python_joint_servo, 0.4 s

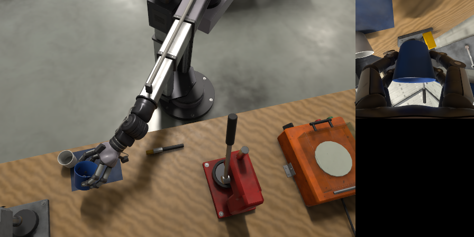R joints 79 169 169 -49 -36 -13, 132 -1019 137, -28 -88 -39, 83 -42 36, 59, tips 19 -39 146, 18 36 147, -18 37 146, -18 -38 146. Torso joints 802. Camera 498 -1049 1069, -20 38 -90, 85 52 3
arm.servo_j([1.384, 0.169, 0.169, -0.850, -0.625, -0.224])
arm.gripper.move(0.059)
arm.move_thumb(0.019, -0.039, 0.146)
arm.move_index(0.018, 0.036, 0.147)
arm.move_middle(-0.018, 0.037, 0.146)
arm.move_ring(-0.018, -0.038, 0.146)
torso.move(0.802)

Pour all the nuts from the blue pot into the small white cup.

arm.servo_j([1.417, 0.174, 0.174, -1.046, -0.640, 0.205])
arm.gripper.move(0.044)
arm.move_thumb(0.018, -0.022, 0.144)
arm.move_index(0.018, 0.010, 0.140)
arm.move_middle(-0.018, 0.011, 0.140)
arm.move_ring(-0.018, -0.011, 0.140)
